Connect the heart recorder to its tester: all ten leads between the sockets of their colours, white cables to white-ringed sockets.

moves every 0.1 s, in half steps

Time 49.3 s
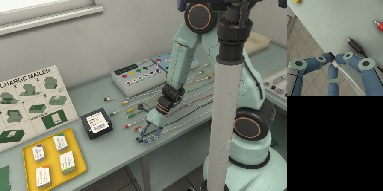C541 R493688389446575462562566543011t500482647i511502645m489502645e547557403

hold
hold
hold
R502500502
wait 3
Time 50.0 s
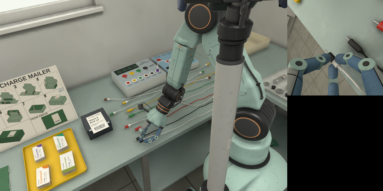C541 R493688390446575462562566543011t500482647i511502645m489502645e547557403

R500476526498488500500
R503452558494476496500
R506436582495468490500
R507430596497462484500
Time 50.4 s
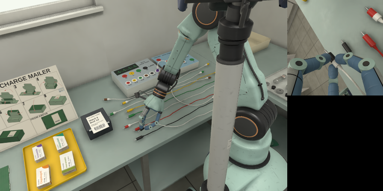C541 R494679400455576453556565551011t500482647i511502645m489502645e553554404

R508430606502460478500
R509434614510460471500
R509442616517462467500
R507452618525466464500
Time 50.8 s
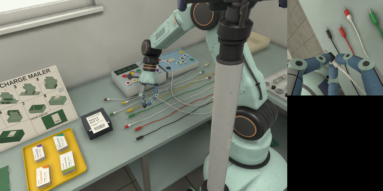C541 R497663427489586451550547573011t500482647i511502645m489502645e553556408

R507466620533470463500
R506476622539474463500
R505486618545478464500
R505494616551482466500
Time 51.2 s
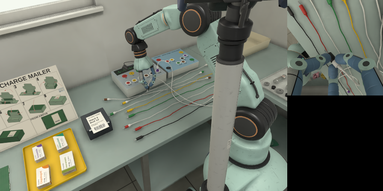C541 R499659454520596480543510590011t500482647i511502645m489502645e545563412

R506498608554484472500
R506500606558486475500
R506502602561490479500
R505504596561490483500
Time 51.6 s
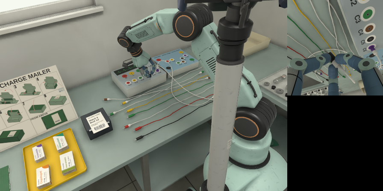C541 R501658479537590523535464587011t500482647i511502645m489502645e540567413

R505508594559490487500
R505514594560490491500
R505526590556492496500
R504534578548492498500
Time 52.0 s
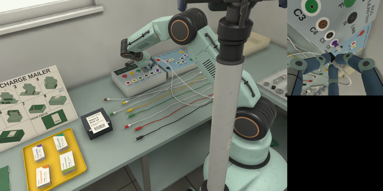C541 R503660498539574555529433569011t500482647i511502645m489502645e537571415

R504540550532494500500
R502540524516496501500
R500524506
R500510500
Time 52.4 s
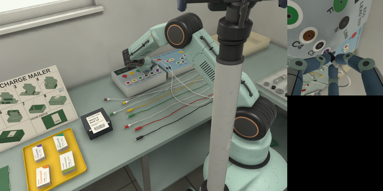C541 R503667506538564567528424558011t500482647i511502645m489502645e534576418

R500504498500498500500
hold
hold
hold
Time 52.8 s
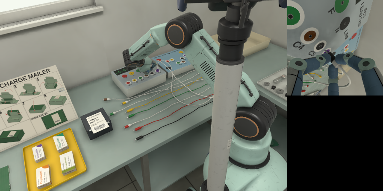C541 R503667505537564567527424558011t500482647i511502645m489502645e534576418

hold
R500508500
R502516500498500500500
R502516500
R502512500
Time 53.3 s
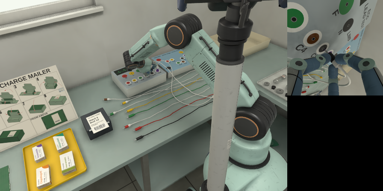C541 R504670505537565566527424559011t500482647i511502645m489502645e534577419

R500510498
R500510500
hold
R500502500
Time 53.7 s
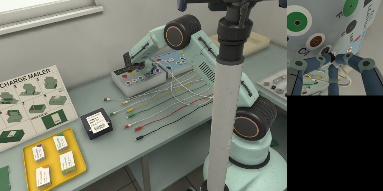C541 R504672505537565566527424559011t500482647i511502645m489502645e533578419

hold
hold
R500504500
R500510500
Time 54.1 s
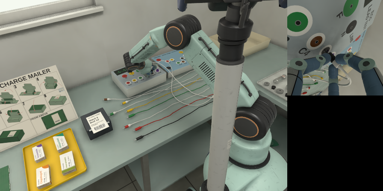C541 R504672505537565566527424559011t500482647i511503645m489503645e533578419

R498512498
R498512498
R500510500
hold
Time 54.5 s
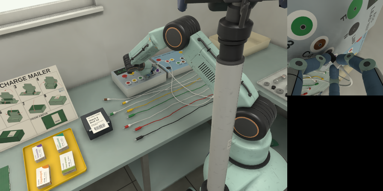C541 R503673505537565567527424559012t500482647i511504645m489504645e533579419

hold
hold
hold
R500502500i493498497m507498497
R500500500496500500500i499500500m501500500
